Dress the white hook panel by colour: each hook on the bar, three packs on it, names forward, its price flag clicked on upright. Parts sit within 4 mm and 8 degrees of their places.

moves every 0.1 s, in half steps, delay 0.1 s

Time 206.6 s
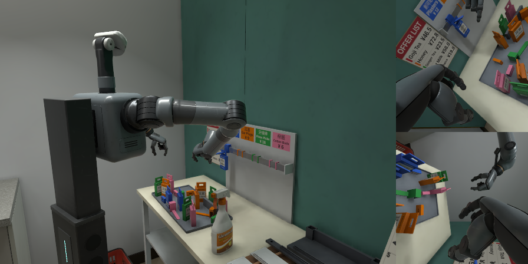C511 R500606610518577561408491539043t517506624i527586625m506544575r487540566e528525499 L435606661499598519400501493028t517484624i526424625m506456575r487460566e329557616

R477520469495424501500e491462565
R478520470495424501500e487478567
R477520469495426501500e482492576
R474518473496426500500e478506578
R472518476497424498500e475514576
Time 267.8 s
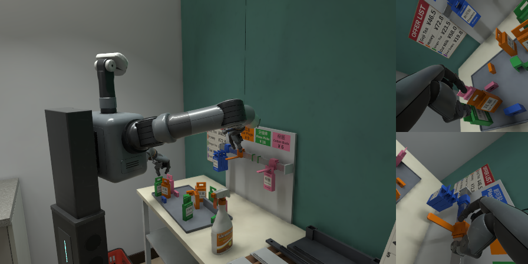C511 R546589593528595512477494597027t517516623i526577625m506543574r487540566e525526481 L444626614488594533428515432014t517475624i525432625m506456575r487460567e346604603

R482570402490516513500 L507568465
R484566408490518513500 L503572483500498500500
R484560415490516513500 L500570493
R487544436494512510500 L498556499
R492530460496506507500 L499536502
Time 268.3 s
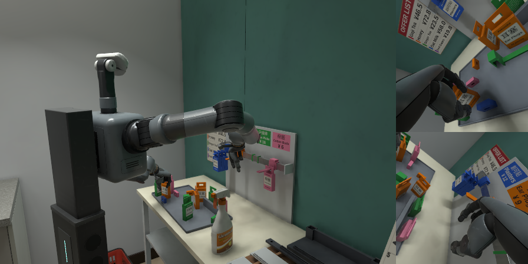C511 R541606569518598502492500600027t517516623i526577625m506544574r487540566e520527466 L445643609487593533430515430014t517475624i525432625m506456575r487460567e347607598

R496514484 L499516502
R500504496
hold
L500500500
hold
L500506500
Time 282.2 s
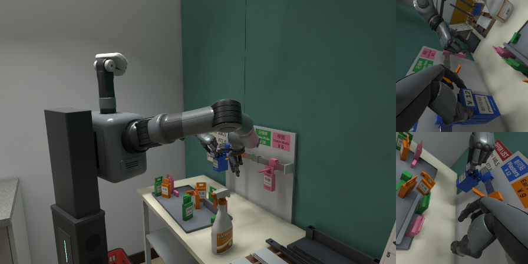C511 R540607567517598501493501600027t517516623i526577625m506544574r487540566e519526465 L516597624546585524438511578024t518481624i526428625m506455563r486457556e395576626

hold
L509502508
L509502508
hold
Lt502472492i498526491
L511502509
L514502511
L516500512
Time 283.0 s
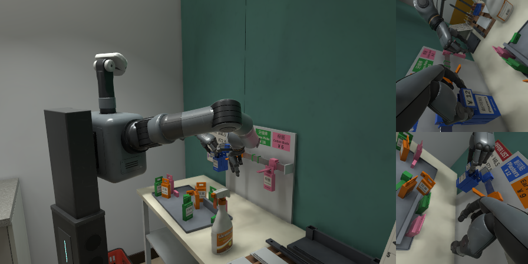C511 R540607567517598501493501600027t517516623i526577625m506544574r487540566e519526465 L516597624546586524439511578024t518482624i526428625m506455563r486457556e396576626

L518500513
hold
hold
hold
L513502510
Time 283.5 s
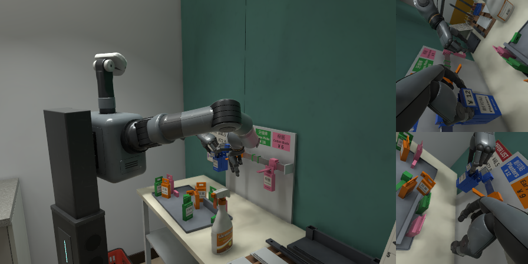C511 R540607567517598501493501600027t517516623i526577625m506544574r487540566e519526465 L516597624546586524439511578024t519482624i526428624m506455563r486457556e397575626

L511502509
L507504507499498497500
L502504504498498496500
L500502500
L498502499498500496500
L497502498
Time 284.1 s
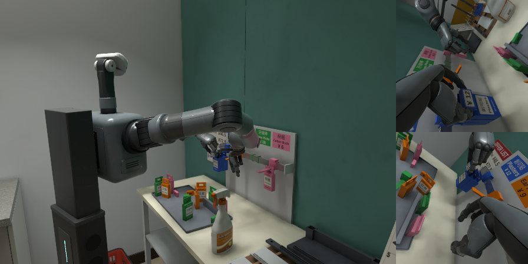C511 R541607567517599500493501600027t517516623i526577625m506544574r487540566e519526465 L516597624548585523438514578024t516482623i526428625m506455563r486457556e394577626

L497500498
L498500496
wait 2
Lt504479495i498520494
Lt501493499i499507499
Lt500501500i500499500
Lt500501500
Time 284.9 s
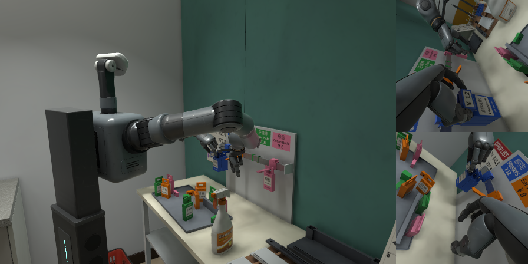C511 R541607567517599500493501600027t517516623i526577625m506544574r487540566e519526465 L516597624548585523438514578027t515484623i526427625m506455563r486457556e394577626

Lt500501500i500498500
Lt500501500i500498500
Lt501505500i500495500m500500502r500501502
Lt502508500i501492500m500501506r500501505
R499500497 L497498501t502505500m500502507r500501505
R502496482500504500500 L485494493t501502500m500501507r500501506
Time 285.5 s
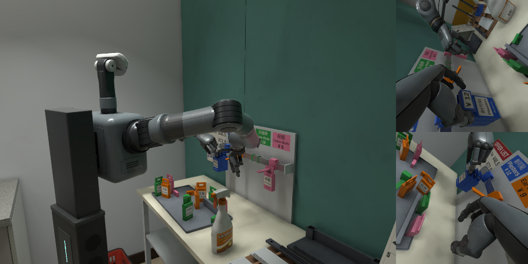C511 R541607567517599500493501600027t517516623i526577625m506544574r487540566e519526465 L515597623548585523439514578037t516491623i527419625m506456569r487459561e393577626

R502490459499508502500 L473492483i500498500m500500505r500501505
R504480425500516504500 L458502465501506498500t500503500i500495500m500499504r500501504
R505472395500522507500 L449518450505512496500
R510472380500526507500 L444544438506518494500r500500501
R518476378502528508500 L447564430507524493500
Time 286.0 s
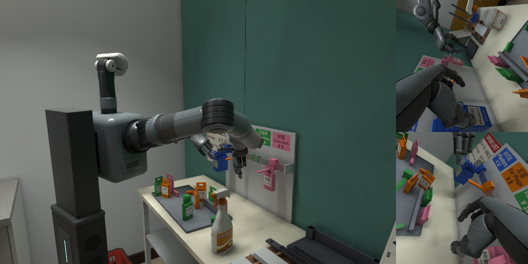C511 R542602546513599498509500600027t517516623i526577625m506544574r487540566e507524446 L504601613552583521445513583043t516494623i527414625m506456575r487460566e382583626

R531480381501528510500 L449574429508526491500
R541486382501528510500e427502444 L449576429508528491500
R553492387502530508500e441508459 L450576432505526491500
R562496390502530508500e455510470 L454576437505524491500
R570502397502530508500 L471570459503516495500
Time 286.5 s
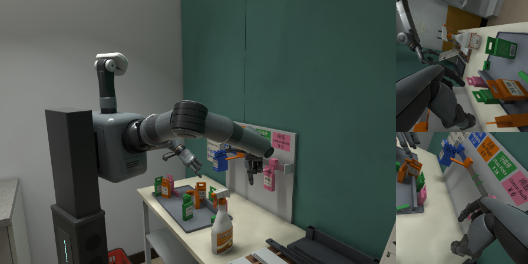C511 R554599515504600499536500593027t517516623i526577625m506544574r487540566e489525432 L491621594563577513468511594043t516494623i527414625m506456575r487460566e369592621

R572504406502528508500 L487558483
R557506429501522505500 L498536496500502500500
R539504456501514503500
R517502480
R504500493 L497498501
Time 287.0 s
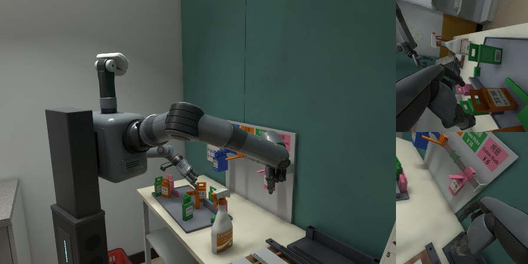C511 R566600498499600500551500586027t517516623i526577625m506544574r487540566e487525431 L490629592564576511471510595043t516494623i527414625m506456575r487460566e367594619

hold
hold
L500506500
L500514500
L500526500
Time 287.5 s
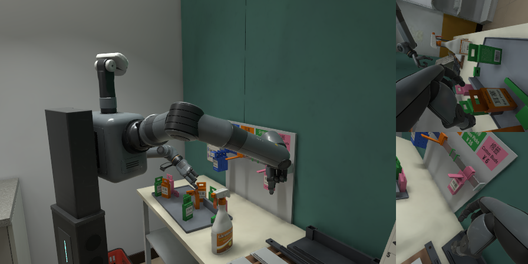C511 R566600498499600500551500586027t517516623i526577625m506544574r487540566e487525431 L490631592564576511471510595043t516494623i527414625m506456575r487460566e367594619

L500538500
L500544500498500499500
L498542499t500497500i499503500
L498530499500502500500t500492500i499509500
L500518500t500488500i499512500
